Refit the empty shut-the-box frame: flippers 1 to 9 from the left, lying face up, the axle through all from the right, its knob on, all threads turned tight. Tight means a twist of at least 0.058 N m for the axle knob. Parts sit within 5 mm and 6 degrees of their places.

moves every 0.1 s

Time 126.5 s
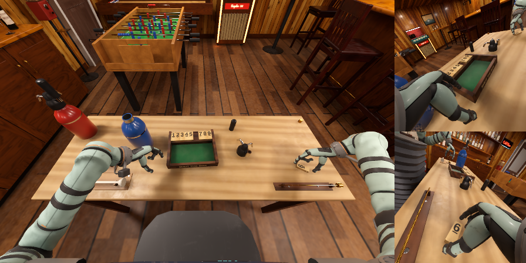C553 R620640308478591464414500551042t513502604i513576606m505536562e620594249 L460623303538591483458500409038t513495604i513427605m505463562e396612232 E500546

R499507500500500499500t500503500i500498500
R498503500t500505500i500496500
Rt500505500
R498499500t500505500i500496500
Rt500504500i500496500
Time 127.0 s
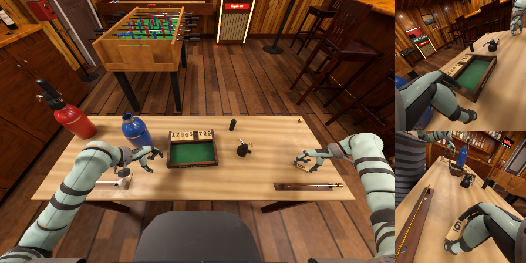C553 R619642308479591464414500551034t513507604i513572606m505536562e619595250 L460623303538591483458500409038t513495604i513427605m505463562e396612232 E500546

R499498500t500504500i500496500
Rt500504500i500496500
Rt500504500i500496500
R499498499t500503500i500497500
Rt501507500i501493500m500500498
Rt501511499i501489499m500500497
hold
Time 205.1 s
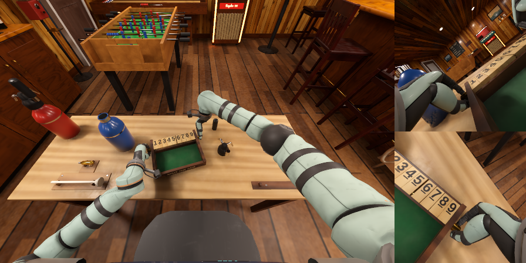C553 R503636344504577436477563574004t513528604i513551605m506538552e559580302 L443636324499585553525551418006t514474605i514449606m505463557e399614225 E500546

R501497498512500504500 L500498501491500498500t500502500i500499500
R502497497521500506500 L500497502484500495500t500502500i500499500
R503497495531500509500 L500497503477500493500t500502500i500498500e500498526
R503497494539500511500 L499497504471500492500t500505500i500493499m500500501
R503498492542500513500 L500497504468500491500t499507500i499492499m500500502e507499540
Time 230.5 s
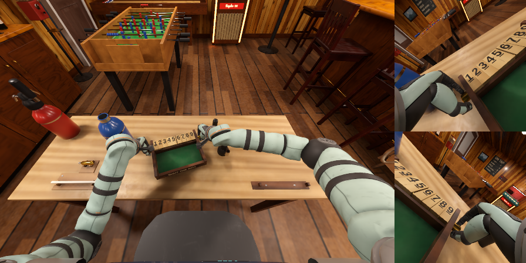C553 R503636343479597515470479593004t513528604i513551605m506538552e588584293 L443636324519598491531485406011t513478605i513444606m505464561e419622239 E500546

R501498493533500511500 L500498502475501492500e522497539
R500499494524499508500 L499499500482501495500t500495500i501507500
R500499496515500505500 L499499500489500497500t500499500i500503499e502495518
R500499497508500502500 L500499499495500499500t501494498i501508497m500500499
R500498498502500500500 Lt501489496i502512495m500500497
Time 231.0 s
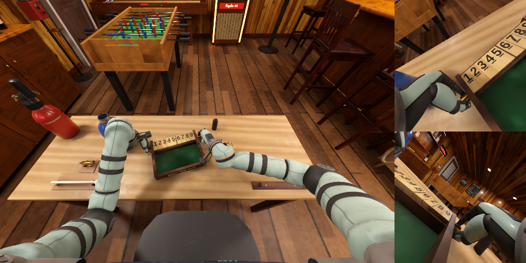C553 R503636343469584544473448581004t513528604i513551605m506538552e592599279 L443636324526591468528461412006t512475605i513448606m505463562e425620252 E500546

R500497499496500499500 L500498498503500502500t502486495i503514495
R500497501491500497500 L500498497508500503500m500500497
R499496502482500494500e496475525 L500498496515500504500m500500497
R499496503473500492500e491463535 L501498496522499506500
R499496504467500489500e484455539 L501498495526499508500i501514495m500500497
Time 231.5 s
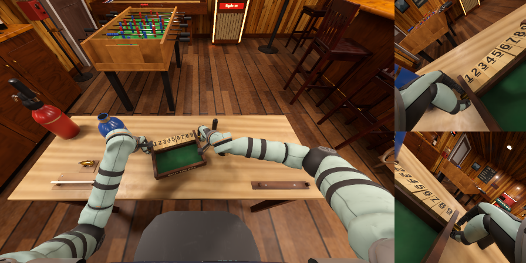C553 R503637343479597514470480593004t513528604i513550605m506538552e590589289 L443636323518598493531488406004t514473604i514449605m505463558e421622243 E500546

R499496505463500488500 L501498494529500509500
R499497505461500487500 L501499495531500509500
R499497505462500487500 L501500495531500509500m500500498e480493461
R499497505467500490500 L501500495527500508500
R499497503473500492500 L500500495521500507500
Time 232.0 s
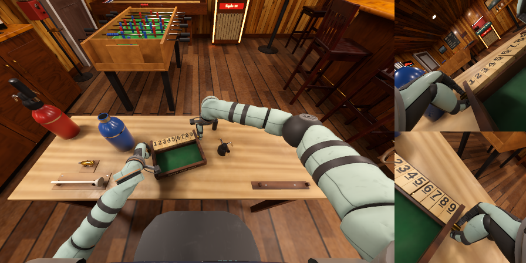C553 R503636344500587450473548583004t513528604i513550605m506538552e572571304 L444636323501590544528542414004t514473604i513449605m506463555e411620221 E500546

R499497501483500495500 L501500496514500504500m500499498
R500497500491500497500 L501499498508501502500t500491498i501510497m500500499
R501497499497500499500 Lt500497499i500503499
R501498499501500500500 L500499500498500499500t500501500i500499500m500501501
R501498498505500502500 L499498500493499495500t500501500i500499500
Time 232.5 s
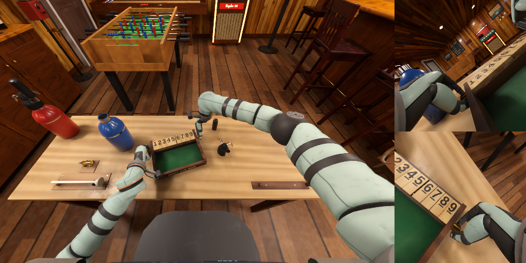C553 R503636344503580440475559577004t513528604i513551605m506538552e563571305 L444636323499585552526550418006t513474604i513448605m506463554e411619217 E500546

R501497498509500503500 L498498501488500490500t500502500i500498500m500500501
R502496498514500504500 L498498502481501486500t500502500i500498500
R502496497517500505500 L498497503476501484500t500505500i500494500m500500501e493499529
R502497496518500506500 L498497503475501482500t500506500m500500502
R501497496518500506500 L499498503475502481500t500504500m500502504
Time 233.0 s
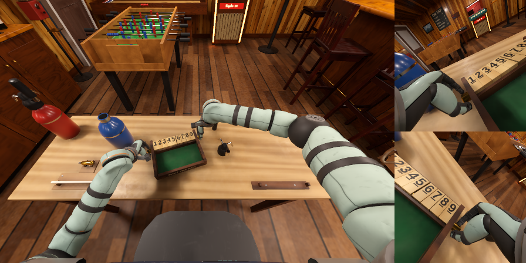C553 R503636344495594467470531590003t513529604i513551605m506538552e576571303 L443636323528595514534504406015t513480604i513442606m506463556e408619228 E500546

R501497496517500506500 L500498502476502482500t500501500m500500505
R501497497514500505500 L499498501480501485500m500500505
R501497497510500503500 L499498500486501490500m500499504
R500497497506500502500 L500498500491501494500m500500502
R500497498503500501500
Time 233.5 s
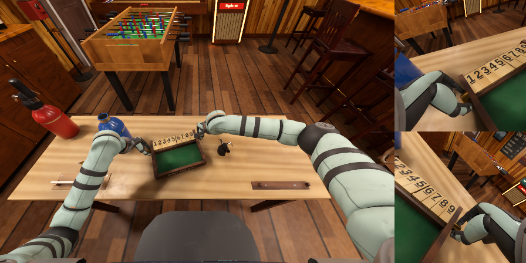C553 R503636343488598486469510595003t513529604i513551605m506538552e583575299 L443636323547587487529471409015t513480604i513441606m506464562e406616240 E500546

L501498499499500499500m500500501
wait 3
Rt502519492i503481492
Rt503522490i504478490 L501498498t500498500i500504500
Ri504477490 Lt500496500i500506500
hold
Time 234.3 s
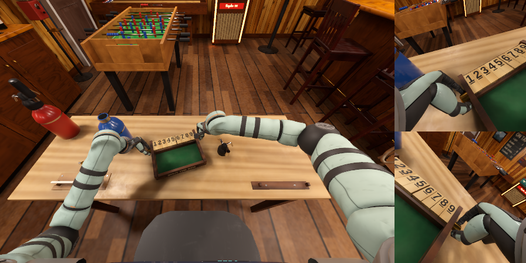C553 R503636343489598486469510595002t513530604i514551605m506538552e583575299 L443636323548587487529470409011t513478604i513445606m506464563e406616241 E500546

Lt499496500i500506500
Lt500497500i500501499
Lt500497500
Lt500496500
Ri503476489
Lt500496499i500504499
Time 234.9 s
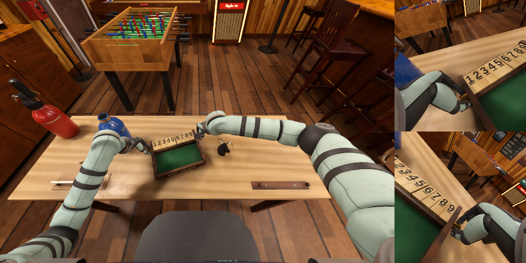C553 R503636343489598486469510595002t514530603i514552606m506538552e583575299 L443636323548587487529470409006t513474605i513446605m506464563e406616241 E500546

Lt501489496i502513496m500500498
Lt501489496m500500497
Lt501489496
Lt501489496i502512496m500500497
L500499498503499501500t501488496m500500497
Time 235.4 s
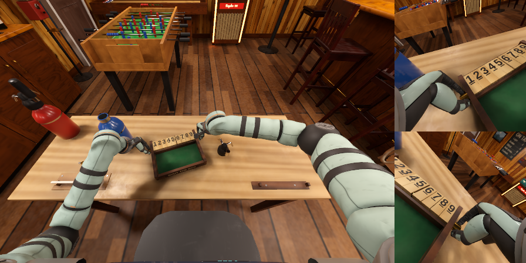C553 R503636343489598486469510594002t513530603i513551605m506538552e583575299 L443636323548587487529470409004t513472604i513448605m506464560e406616241 E500546

L501498498507499502500i502513496
L501498497513500504500m500500497
L501498496519500506500t500486495i502514495
L501499496524500508500t500485494i502515494m500500497
L502499495527500509500t501482493i503517493
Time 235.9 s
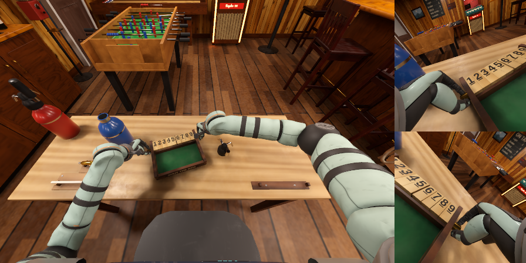C553 R503636343488598486469510595002t513530603i513551605m506538552e583575299 L443636323539591513531500405003t514472604i513449605m506464556e409619228 E500546

L501499495528500509500t501480492i504519491m500500498
L501500496527500508500i504521491m500499498
L502500496524500507500t500480492
L501501496520500506500
L501501497513500504500
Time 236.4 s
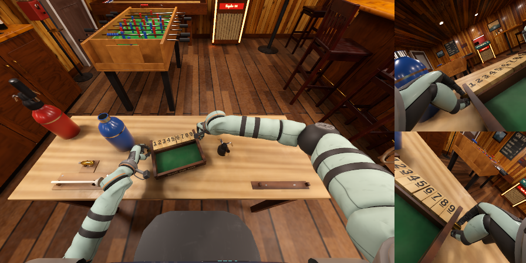C553 R503636343488598486469510595002t513530604i513551605m506538552e583575300 L443636323526581553528546416002t514471604i513450604m506463553e417620209 E500546

L501500498507500502500
L500500499503500501500
hold
hold
L500499499499500500500t501490496i502511496
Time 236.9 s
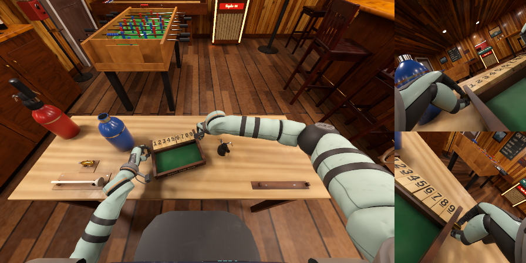C553 R503636343488598486469510595002t513530604i513551605m506538552e583575300 L443636322525578558527552419002t513470603i513449605m506463553e420620207 E500546

L499499499497500499500t500501500i500501500
L499499500492500497500i500499500
Rt502520492i505476489 L499498501486500496500t500501500i500499500
L499498503479500494500t500502500i500499500e480498530
L499498503474500491500t500502500i500498500
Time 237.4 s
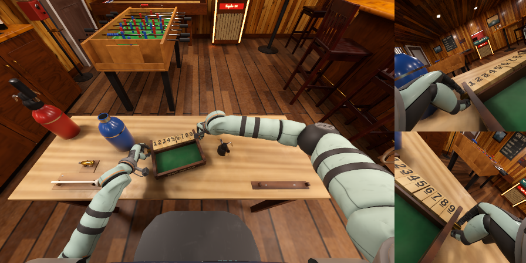C553 R503636343488598486469510595002t513530604i513551605m506538552e583575300 L443636323529585545529537412006t514473604i513447605m506463553e413620215 E500546

L499498503472500491500t499507500i500494500m500501504
L500498503471500491500t499508501i500493500m500500505
L500498502473501492500t499506501i500496500
L500498501477501493500i500499500m499500505
L500498501484500495500m499500505
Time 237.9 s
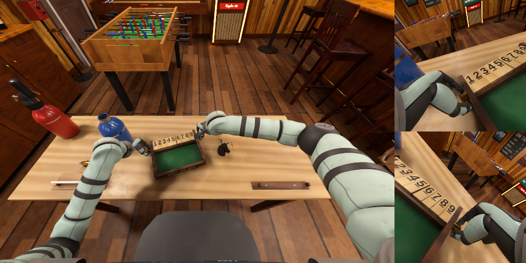C553 R503636343489598486469510595003t513529604i513551605m506538552e583575299 L443636323546589495531479407017t513481605i513440605m506463558e408618236 E500546

L500498500490500498500
L500498499495500499500m500500502
Lm500500501
hold
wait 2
L500498499
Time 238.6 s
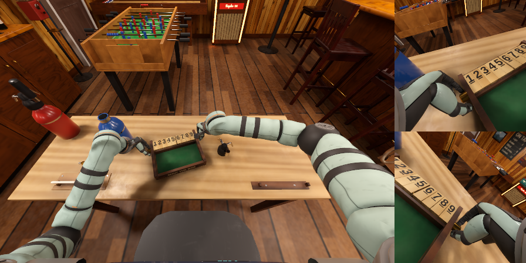C553 R503636343489598486469510595003t513529604i513551605m506538552e583575299 L443636323548587487530470409017t512481605i513440605m505463562e407617241 E500546

L499498500t500496500i500502500
Lt500494500i500504500
Lt500494500
Lt500495500i500504500
Lt500495500i500504500
